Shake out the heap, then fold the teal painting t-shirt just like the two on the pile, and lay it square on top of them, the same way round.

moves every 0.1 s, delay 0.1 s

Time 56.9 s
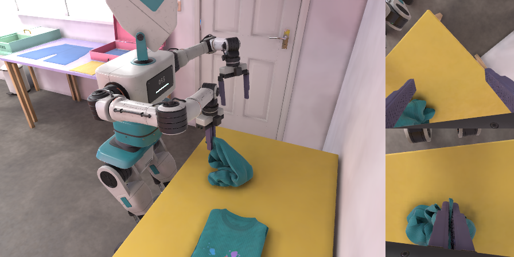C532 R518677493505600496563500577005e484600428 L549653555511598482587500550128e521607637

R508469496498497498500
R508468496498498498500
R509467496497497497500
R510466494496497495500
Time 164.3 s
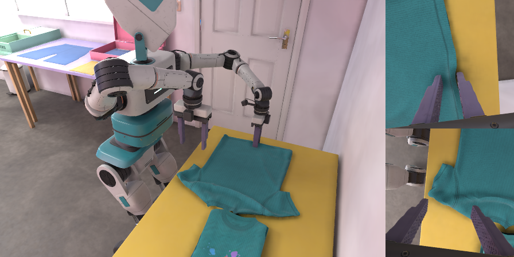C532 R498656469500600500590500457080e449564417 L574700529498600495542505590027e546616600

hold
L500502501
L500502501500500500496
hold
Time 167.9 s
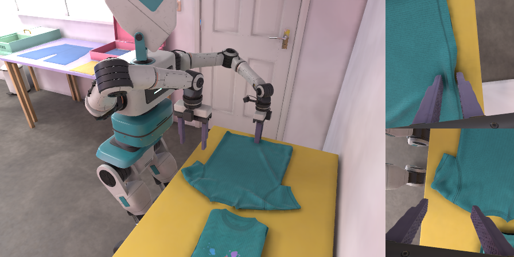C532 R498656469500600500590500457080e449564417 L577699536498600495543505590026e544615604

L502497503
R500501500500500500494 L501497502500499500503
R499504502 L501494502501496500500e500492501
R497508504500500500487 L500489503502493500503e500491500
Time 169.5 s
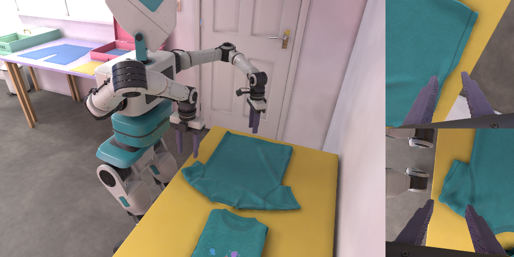C532 R493673477500600500590500457057e458567422 L570686542500600500481500598043e541609611

R497509504 L486499506500483500500e495496510
R497509504 L486499506500482500500
R498509504 L485499507500482500500
R498508504 L483499507500483501500
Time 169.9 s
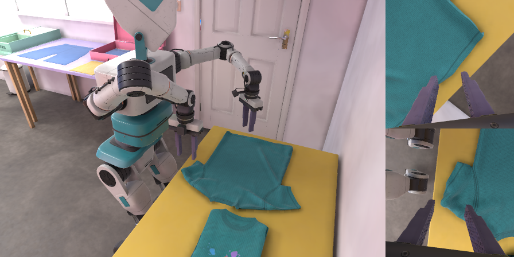C532 R491677479500600500590500457056e461568424 L564685545500600500455500589043e539608615

R498507504 L482499507499483501500
R498507504500500500497 L482499507500482500500
R498506503 L481500508500482500500
R499506503500500500496 L480500508500483500500
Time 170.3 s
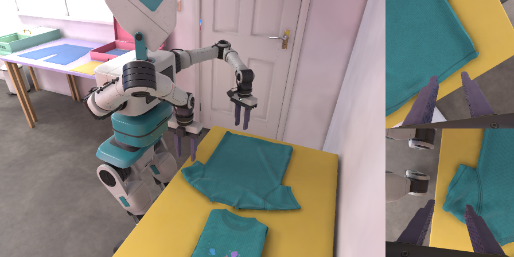C532 R490681481500600500590500457056e464569426 L556685548500600500433500574043e536609620

R499505503 L478500508500483501500
R499504502 L478499508500482501500
R500504502 L477499508500482500500
R500503502 L477500508500484500500
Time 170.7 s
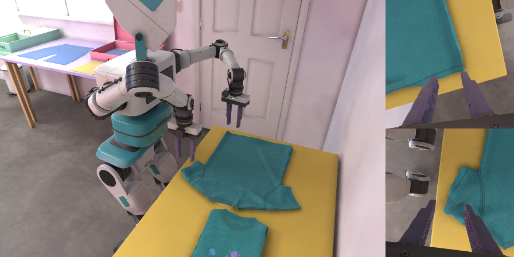C532 R490683482500600500590500457052e466569427 L547685551500600500416500553043e533609625

R500502501 L486501505500490501500
hold
L500500500
hold
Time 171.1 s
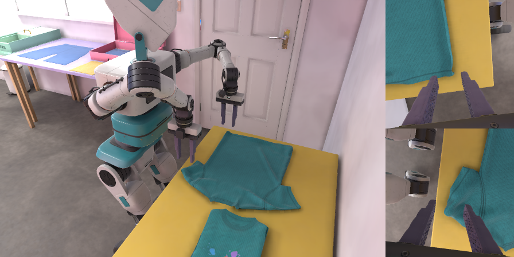C532 R490683482500600500590500457052e467570427 L542685553500600500410500543043e530610628

R500501500500500500497 L500501500500500500497
R499509498e503501503 L499508499500500499500
R499517496500500499500 L498516499
R498519495499500499497 L498518498499500499496
R498518496499500499500 L499517498499500498497e501502499
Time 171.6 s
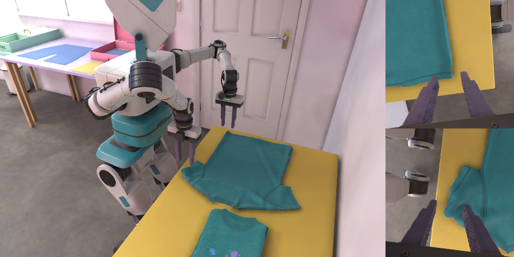C532 R490687481501600500590499457049e468571428 L541688553501600500410501543040e531611627

R499517497500500498500 L499515499e500500499
R499515497500500498500 L499513499499500499500
R499512498 L499511499499500499500
R500510499499500499500e506511499 L499510499499500499500
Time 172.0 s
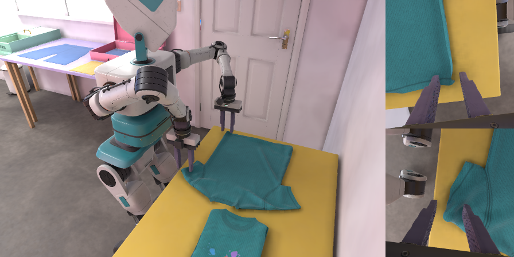C532 R489695480503600499590497457048e471574430 L541695552503600499410503543037e531612627

R500509499499500499497e504512494 L500509500
R500507499e503512494 L500507500
R500506500 L500505500
R501504500 L500504500
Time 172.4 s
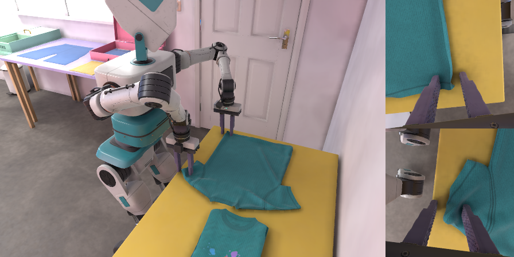C532 R489699479504600498590496457045e473579428 L541699552504600498410504543037e531613626

R500502500 L500503500
hold
R500502500 L500502500500500500500
hold
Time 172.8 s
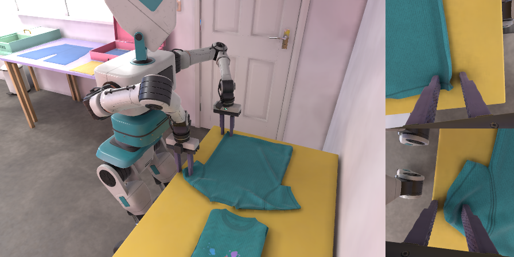C532 R489700479504600498590495457044e474580428 L541700552504600498410505543037e531613626

R500502500500500500494 L500502500500500500493
R502502499 L501502499
R503502499500500501488 L502502499500500500488
R503502498 L503502499
R502502498500500501493 L502502499500500501495
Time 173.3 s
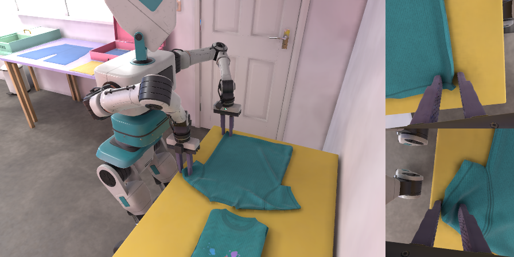C532 R490700479504600498590495457033e474580428 L541700552505600498410505543025e532613626

R503502498 L503502499
R503503498500500500494 L503502499500500500496
R504503498 L503502499
R503502498500500501494 L502502499500500500495
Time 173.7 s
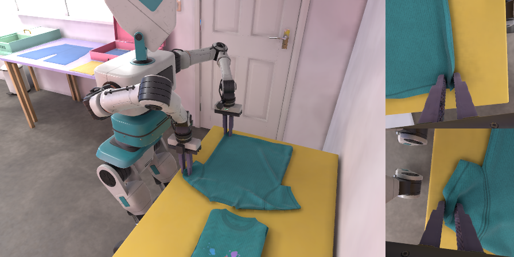C532 R491699478504600498590495457019e474580428 L542700551504600498410505543016e532613625

R504503498 L503502499
R503503498500500500495 L503502499500500501497
R504503497 L503503499
R503503497500500501495e499508494 L503503499500500500495
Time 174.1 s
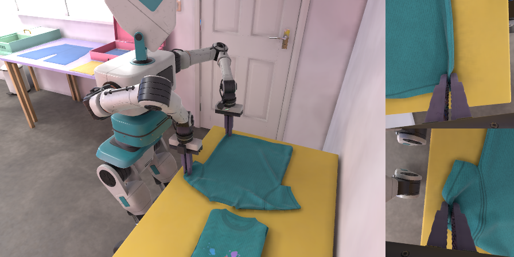C532 R492699478504600498590495457008e473580427 L543700551504600498410505543006e532613625

R504503497e499508494 L503503499
R503503498 L503503499
R502503498
hold
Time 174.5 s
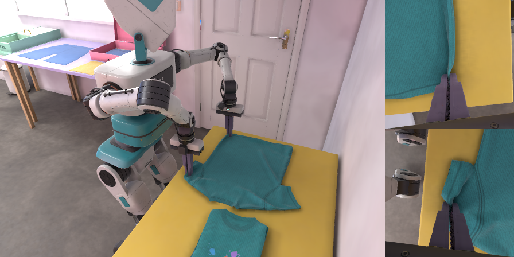C532 R493699477504600498590496457004e473582425 L544700550504600497410505543003e533614625

hold
R502496499500500501500 L501499500501500502500
R502489498501500503500 L501495501502500504500
R503485498502500503500 L501492500503500505500
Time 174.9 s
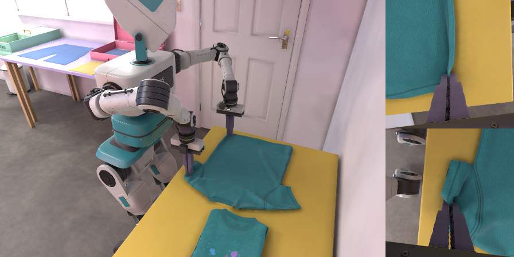C532 R494698477503600499590497457004e472582425 L544699550502600498410503543003e533614624

R504485498502500503500 L501491499503500504500
R505486498502500504500 L502492499502500504500
R506487498502500504500 L503493499502500505500
R506488496501500503500 L503494500502500505500
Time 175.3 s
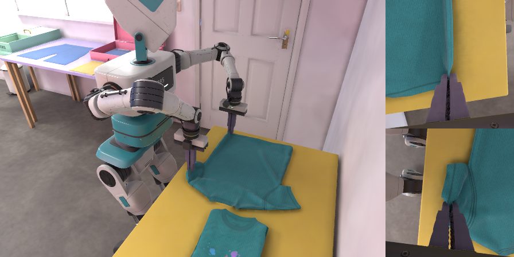C532 R496692476497600502590503457004e469580422 L545695550495600502410495543003e535612622

R507488496501500503500 L503494499502500504500
R509489496502500504500 L504494499503500505500
R511489495502500504500 L505494498504500507500
R514489493502500504500 L506495497504500507500
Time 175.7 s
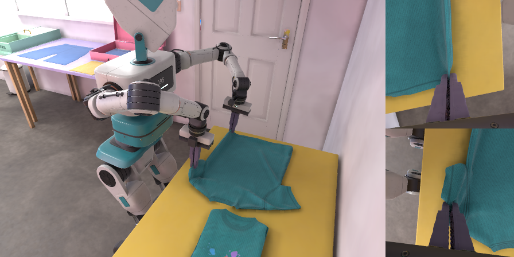C532 R499686474492600504590509457004e467580420 L546693550487599506411486542003e537612619

R516489491502500504500 L508495497504500507500
R518490490502500504500 L509495497503500507500
R519491491502500504500 L509496496503500507500
R519494491502500504500 L509497497504500507500
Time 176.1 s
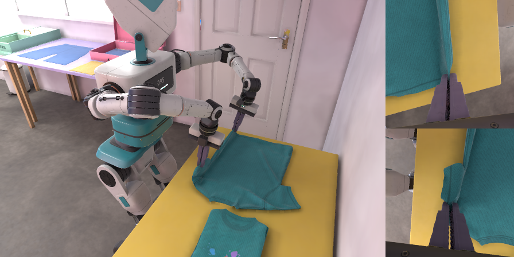C532 R507681471486599507589516458004e467583418 L550690548476597511413474541003e541611612

R518497491501500504500 L509498497504500506500
R519499491501500503500 L509499496503500506500
R519501491502500503500e510507507 L509500496503500506500
R519503490502500503500e511508508 L509501496503500506500
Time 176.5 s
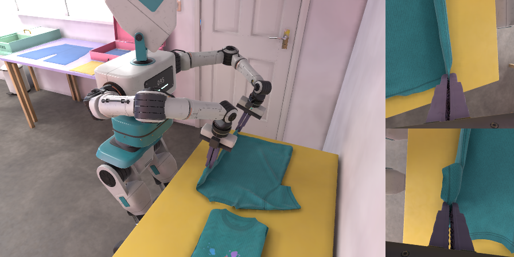C532 R515680467480597510588522458004e470587420 L554689547467593516416463540003e544612604

R519505490501500503500e512512508 L508502496503500506500
R519506491501500503500 L508502496503500506500
R519507491501500502500 L508502496503500506500
R517507492501500502500 L508502496503500505500
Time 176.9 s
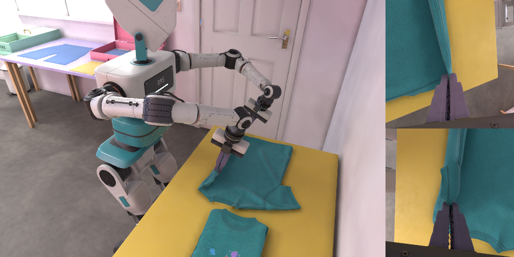C532 R524682463475596512587528459004e476592424 L558690545458588520420453538003e547613595

R514507493501500503500 L507503497503500505500
R512508494 L506503497503500504500
R512509495501500501500 L505503497502500504500
R511509494 L505504497501501503500
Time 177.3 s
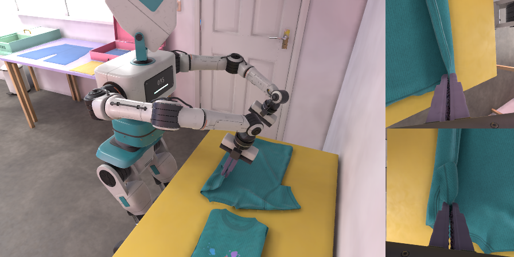C532 R530685460472595513586531459004e480598428 L561691543451584523424446536003e548616586

R510510495500499501500 L505505498502500503500
R509511496500500501500 L505505498502500503500
R508513497500500501500 L504505498501500503500
R507513497500500501500 L503506498501500503500
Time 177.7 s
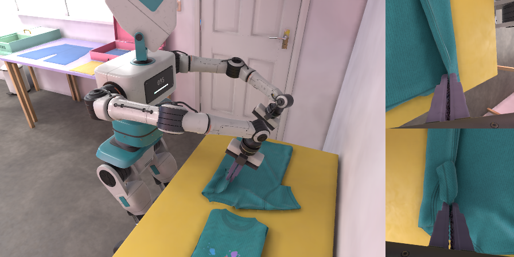C532 R534690458470594514585533460004e484604432 L563693542447581525427441535003e549618579

R506512497 L502506498502500502500
R503508499
hold
L500500500500500501500
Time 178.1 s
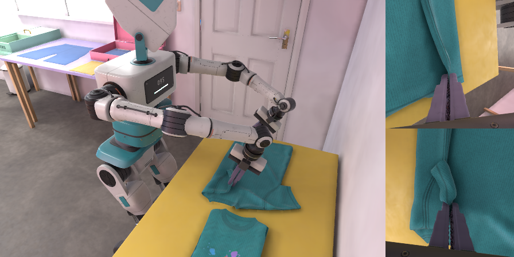C532 R536694457469594514585534460004e486609436 L563695542445579526428439534003e548621574

hold
R500500499501500501500 L500500500
hold
hold
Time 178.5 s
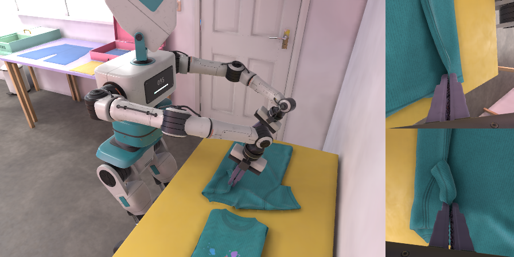C532 R536694457469594515585534460004e486609436 L563695542444579526429438534003e548621573

R500500501
hold
R500500500
hold
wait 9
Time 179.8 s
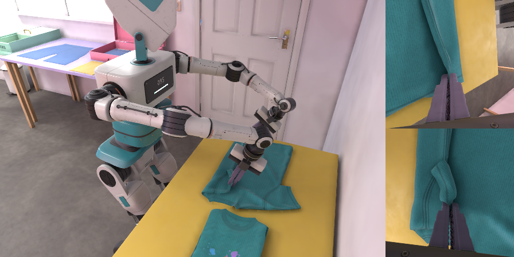C532 R536694457469594515585534460004e486609436 L564695542444579526429438534003e548621573

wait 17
R501501500 L502501499
R502502499 L504502498
R502503499 L504502498
R501503499 L503501499
